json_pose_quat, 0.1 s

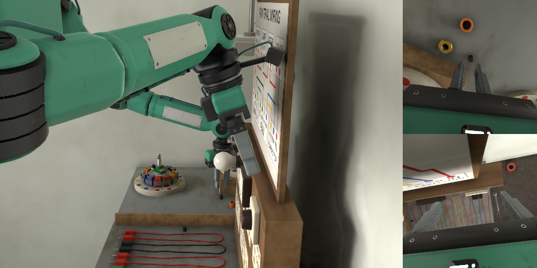R 574 -247 409, 35 0 -94, 0 -100 0, 110. L 560 432 54, -1 0 -100, -96 -28 1, 20. Base. Camera 502 -928 653, -1 96 -30, 100 1 1
{"right": {"position": [0.574, -0.247, 0.409], "rotation": [0.000, -0.984, 0.000, -0.176], "gripper": 0.110}, "left": {"position": [0.560, 0.432, 0.054], "rotation": [0.003, 0.799, -0.602, -0.003], "gripper": 0.020}, "base": [0.000, 0.000, 0.000]}

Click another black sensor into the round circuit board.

{"right": {"position": [0.573, -0.247, 0.410]}, "left": {"position": [0.558, 0.431, 0.042], "rotation": [0.000, 0.800, -0.600, -0.001]}}
